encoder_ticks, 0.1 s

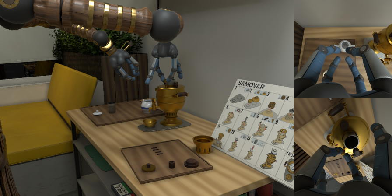R joints 20 79 -82 86 78 -98 138, 725 -4 246, -1 -1 -100, 29 -96 1, 10, tips 0 -14 178, 116 0 177, 1 15 177, -124 0 174. L joints 65 93 -108 132 38 -63 -143, 680 281 236, 64 -1 -77, 54 -71 45, 30, tips 0 25 179, 24 0 179, 0 -25 179, -25 0 179. Torso joints 388. Base. Camera 38 -1150 451, 44 87 -22, 89 -46 -4
2281,2948,1117,3032,2941,935,3616,10,0,-14,178,116,0,177,1,15,177,-124,0,174,2790,3105,814,3546,2482,1329,426,30,0,25,179,24,0,179,0,-25,179,-25,0,179,388,0,0,2048

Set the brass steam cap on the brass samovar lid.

2284,2939,1113,3034,2929,944,3615,0,0,-2,170,116,0,177,0,-4,166,-129,0,171,2790,3105,813,3545,2481,1330,426,30,0,25,179,25,0,179,0,-25,179,-25,0,178,388,0,0,2048
